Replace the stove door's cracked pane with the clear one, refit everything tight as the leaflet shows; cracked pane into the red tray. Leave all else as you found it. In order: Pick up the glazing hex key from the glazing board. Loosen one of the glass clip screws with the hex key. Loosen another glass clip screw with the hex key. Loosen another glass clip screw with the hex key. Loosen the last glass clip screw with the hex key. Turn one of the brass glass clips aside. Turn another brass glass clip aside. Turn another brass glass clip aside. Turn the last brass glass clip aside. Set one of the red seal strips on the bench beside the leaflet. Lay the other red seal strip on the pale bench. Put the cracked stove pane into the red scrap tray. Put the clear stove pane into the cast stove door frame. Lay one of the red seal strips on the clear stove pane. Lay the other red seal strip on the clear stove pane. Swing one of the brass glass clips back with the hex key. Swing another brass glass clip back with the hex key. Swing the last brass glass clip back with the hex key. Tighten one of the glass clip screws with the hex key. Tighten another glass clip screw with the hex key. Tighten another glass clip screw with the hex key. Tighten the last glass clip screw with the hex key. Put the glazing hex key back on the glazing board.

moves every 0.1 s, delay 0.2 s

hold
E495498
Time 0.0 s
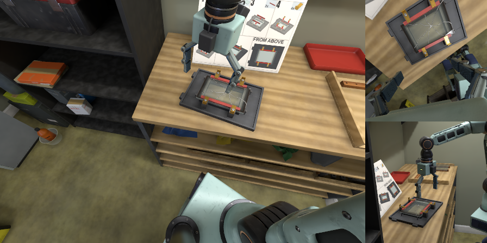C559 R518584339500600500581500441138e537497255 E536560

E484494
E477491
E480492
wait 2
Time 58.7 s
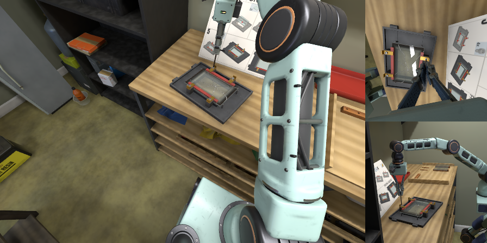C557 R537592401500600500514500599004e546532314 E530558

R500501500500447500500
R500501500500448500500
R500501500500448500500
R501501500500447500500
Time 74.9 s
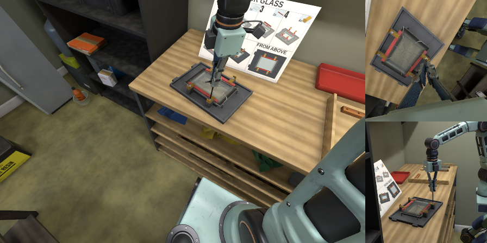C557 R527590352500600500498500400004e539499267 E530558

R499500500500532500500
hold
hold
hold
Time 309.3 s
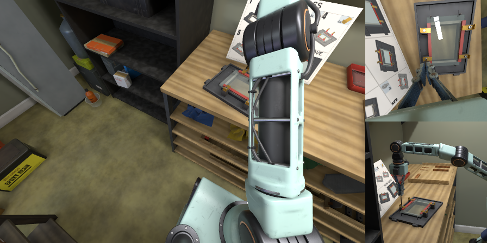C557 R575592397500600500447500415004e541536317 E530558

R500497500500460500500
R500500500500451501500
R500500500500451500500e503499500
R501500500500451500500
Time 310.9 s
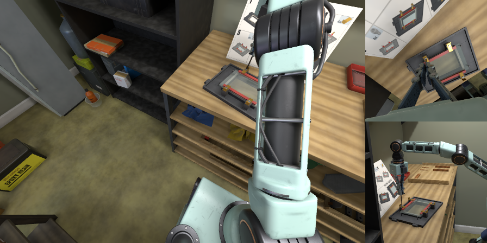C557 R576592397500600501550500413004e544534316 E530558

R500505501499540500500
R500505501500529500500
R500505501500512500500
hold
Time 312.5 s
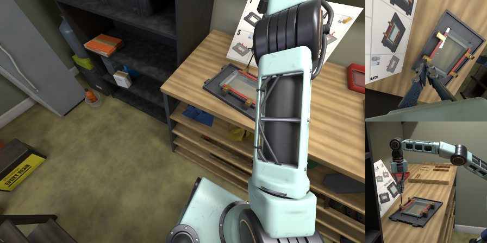C557 R576589397500600500505500400004e545535316 E530558

R500510501e493502501
R500508501
hold
hold
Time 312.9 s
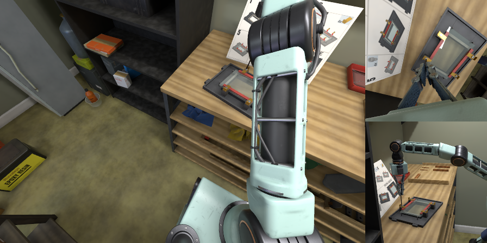C557 R575593397500600500505500400004e542536317 E530558

R500501500500519500500
R500501500500538500500
R500501499500546500500
R500501500499546500500
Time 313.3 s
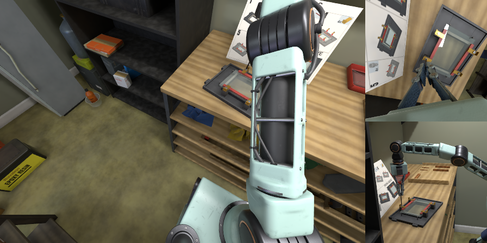C557 R575593397500600500477500403004e542536317 E530558

R500501500499547500500
R500501500499545500500
R499501499500529500500
hold
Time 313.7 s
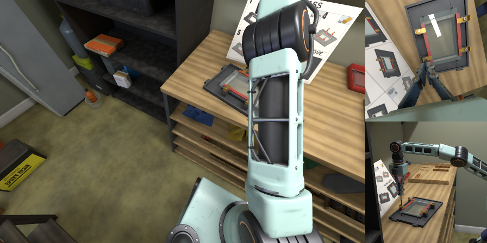C557 R575593397500600501422500438004e540537318 E530558

R499501500499502500500
hold
hold
R500501500499494501500
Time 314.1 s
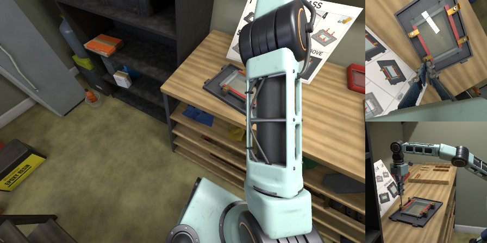C557 R575593397501600501417501444005e539537317 E530558

R500501500499486501500
R500501500499483501500
R499501499500483500500e500501502
R500501500500489500500
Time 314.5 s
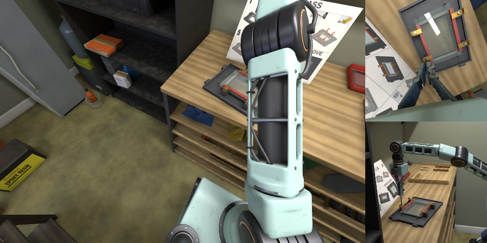C557 R575593397500600500427500431004e541537318 E530558

R500501500500496500530
hold
hold
hold
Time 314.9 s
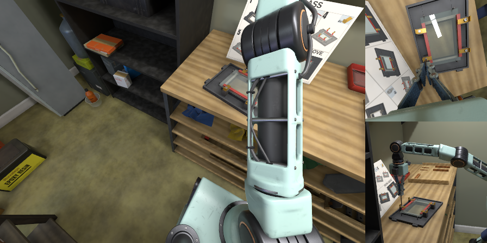C557 R575593397500600500435500424013e540537318 E530558

hold
hold
R500497500
R500482500
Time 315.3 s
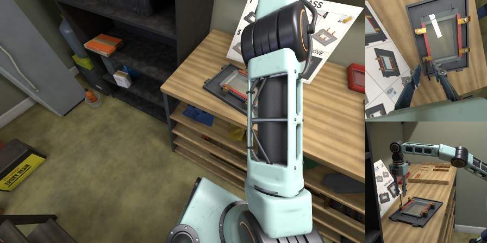C557 R575593397500600500434500424036e540537318 E530558

R500468500500500500492
R501475499
R500492500
hold
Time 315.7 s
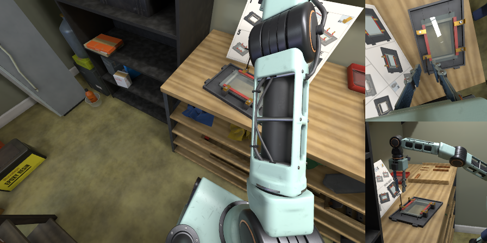C557 R575583397500600500434501425028e545537318 E530558

R499501500500499499500
R497500499502491490500
R494500498505482480500
R490498496505477475500
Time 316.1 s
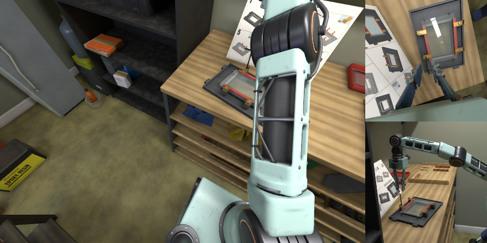C557 R575583397505600501438504421028e540535316 E530558

R492498496503477474500e437482470
R493499497500478473500
R492499497498479471500
R492498497497480470500
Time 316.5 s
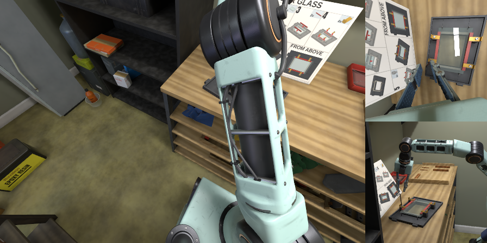C557 R571583396539591513474525407028e514527304 E530558

R492499497495481470500
R492499497493483471500
R492499498492484470500
R491502498491486470500
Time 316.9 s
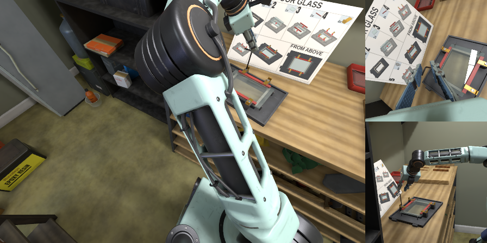C557 R568583395569569523512521403028e494530295 E530558

R492509498491489472500
R495526498494493482500
R498539499
R500530500
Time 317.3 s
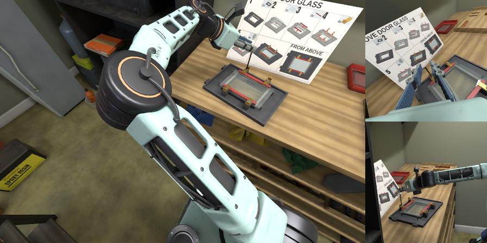C557 R565588394585543529532501405028e478545291 E530558

hold
R499501499
hold
hold
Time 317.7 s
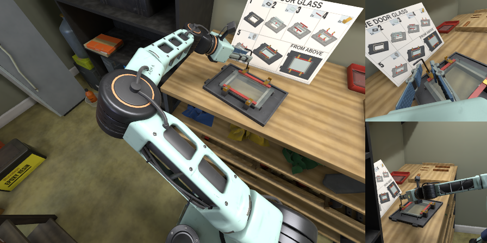C557 R565596394586542530533500405028e476549292 E530558

hold
R509505504
R517509507
R518509507
R512506505
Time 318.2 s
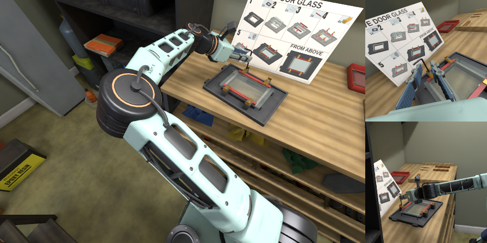C557 R567597395586543529532500405028e478550294 E530558

R506503502
hold
hold
R500500500500500500472
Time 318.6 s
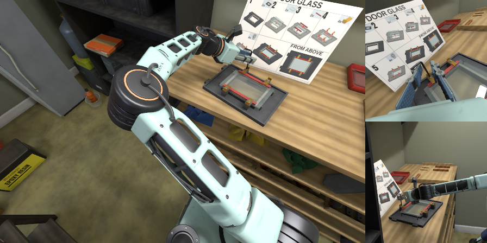C557 R572599396586543529532500405028e479551296 E530558

hold
hold
hold
hold
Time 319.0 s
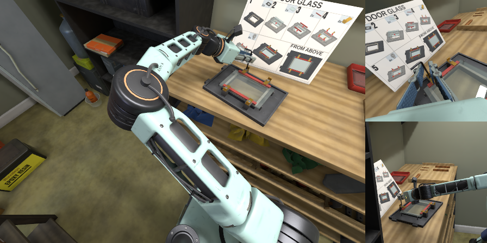C557 R572599396586543529532500405005e479551296 E530558

hold
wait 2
R500496500
R500491500
R500483500
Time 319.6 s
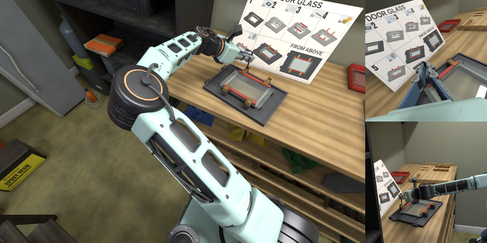C557 R572599396586543529532500405004e479551296 E530558

R500479500
R500486499
R500495500
R500500500500500499500
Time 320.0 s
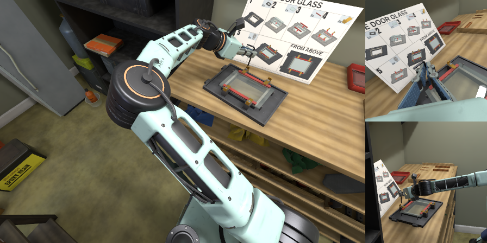C557 R572592396585543529532500405004e480547295 E530558

hold
hold
B500499500
B500496500
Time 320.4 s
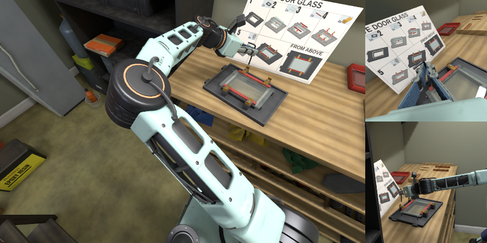C557 R572592396586542529532500405004e480547295 E530558

B501494500
B501491500
B502489500
B502486500
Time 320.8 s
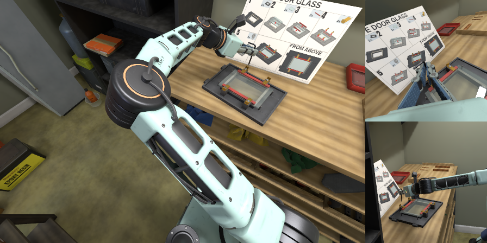C557 R572592396586542529532500405004e480547295 E530558

B502484500
B502481500
B503479500
B503477500
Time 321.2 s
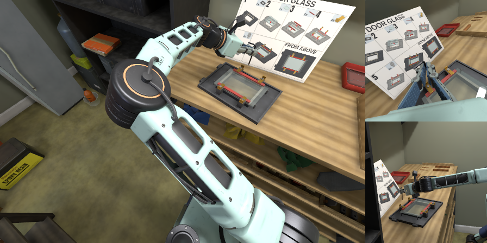C557 R572592396586542529532500405004e481547295 E530558

B503475500
B503473500
B504471500
B504469500
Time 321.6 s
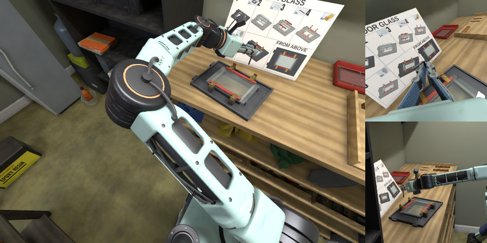C557 R572592396586542529532500405004e481547294 E530558

B505468500
B505466500
B505465500
B504464500
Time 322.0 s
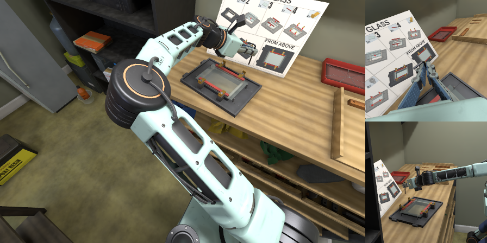C557 R572592396586542529532500405004e482547294 E530558

B505462500
B505461500
B505461501
B505461501
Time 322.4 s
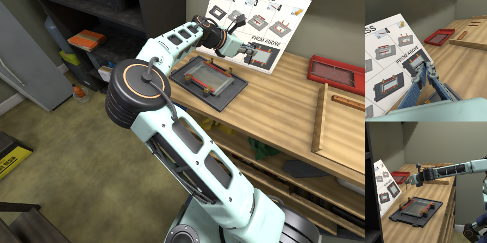C557 R572592396586542529532500405004e482547294 E530558

B505461500
B505460500
B505459500
B505460500
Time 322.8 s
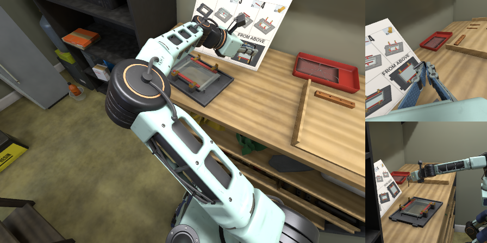C557 R572592396586542529532500405004e482547294 E530558

B505460500
B506461500
B506461500
B505463500
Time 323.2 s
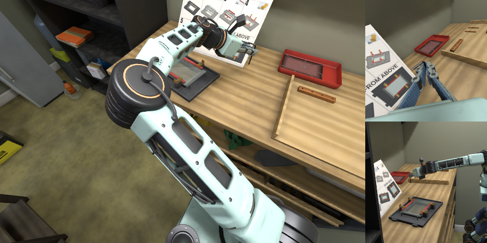C557 R572592396586542529532500405004e482547294 E530558

B504463500
B504464500
B505464500
B505466500
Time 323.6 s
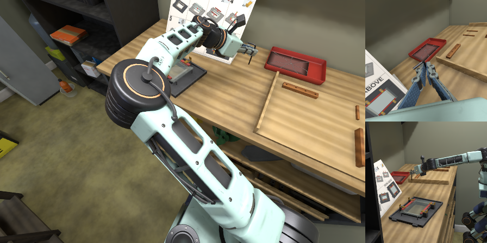C557 R572592396586542529532500405004e482547294 E530558

B504468500
B504471500
B504472500
B503474500
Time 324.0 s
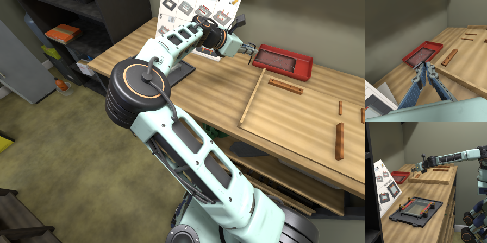C557 R572592396586542529532500405004e481547294 E530558

B503475500
B503477500
B503480500
B502482500
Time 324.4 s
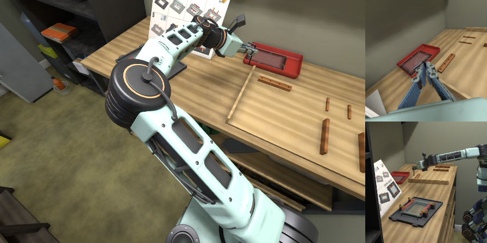C557 R572592396586542529532500405004e481547295 E530558

B502485500
B502487500
B501489500
B501492501
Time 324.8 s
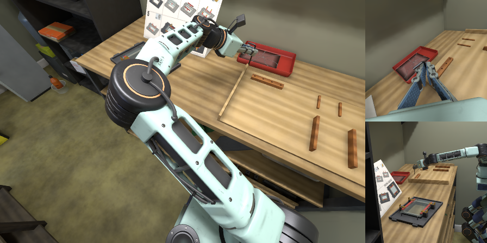C557 R572592396586542529532500405004e480547295 E530558

B501494501
hold
hold
hold
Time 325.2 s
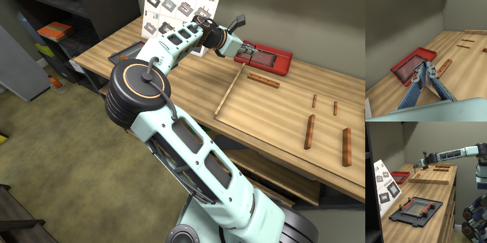C557 R572592396586542529532500405004e480547295 E530558

hold
hold
R521497487504501512500
R541495474509502525500
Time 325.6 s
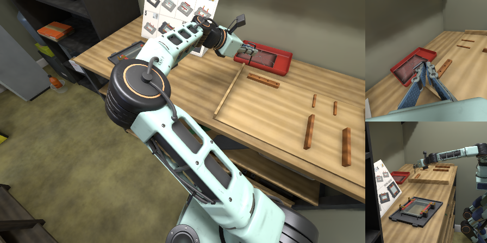C557 R572592396586542529532500405004e480547295 E530558

R552496466510503531500
R549499467509505531500
R547502469507507530500
R546503470505507530500
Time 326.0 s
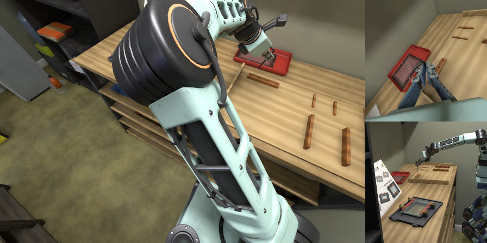C557 R591590384565568533523524406004e502519288 E530558

R545504471504507529500
R542505472504508527500e561485494
R542508472502509527500e552497505
R542510473501508526500e549506514
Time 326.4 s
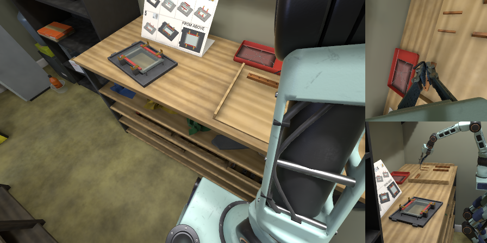C557 R610592371535588533498536407004e533506282 E530558

R545513472499509526500
R544516471498510526500
R545520471496510526500
R546522471495510526500
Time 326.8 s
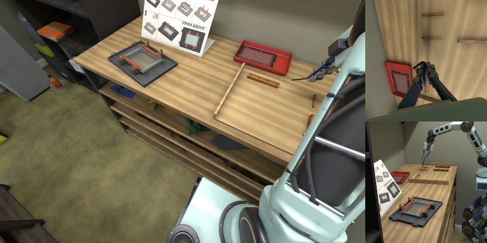C557 R628598359503596529472529408004e555511290 E530558

R546525471493510526500
R545527471492510525500
R531521478494507518500
R512510490
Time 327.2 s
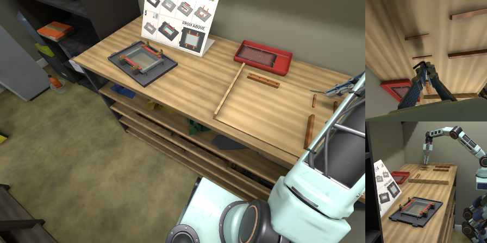C557 R648608346469592522452505412004e589533297 E530558

hold
R500500500499501499500
hold
hold
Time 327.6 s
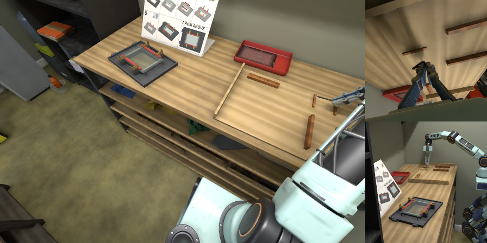C557 R651610344464591522449500414004e595538296 E530558

R500509500
R502521499
R502523499500501500500
R501516499
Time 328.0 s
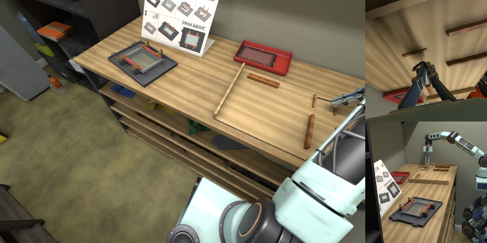C557 R651614344464591521449500414004e596539297 E530558

R500509500
R500506500
hold
R500501500500500500512
